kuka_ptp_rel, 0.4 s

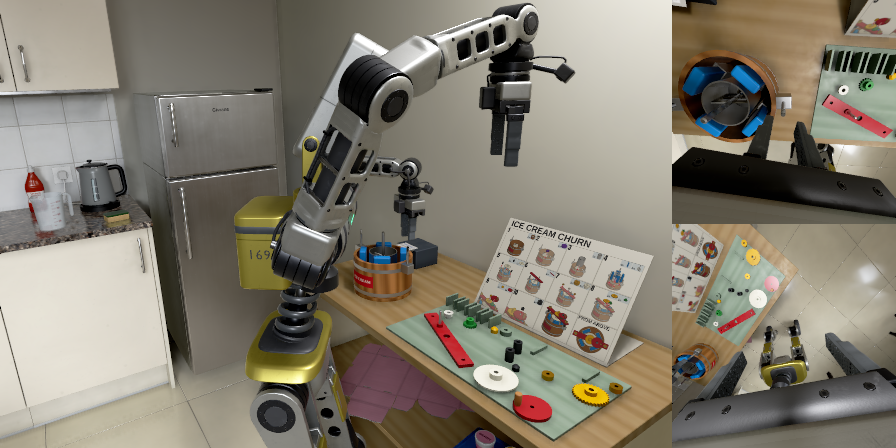R joints 158 11 -130 66 -25 106 -141, 391 -100 575, 0 0 -100, 0 -100 0, 110. L joints 75 112 -75 124 -85 88 43, 245 461 231, -1 0 -100, 50 -87 0, 30. Torso joints 466. Base. Camera 204 -955 712, -13 95 -30, 99 12 -2

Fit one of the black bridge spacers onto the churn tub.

L: PTP_REL {A1 -3.25, A2 -16.78, A3 0.83, A4 -0.67, A5 -5.09, A6 -0.81, A7 5.40}
L: GRIP(36.2)
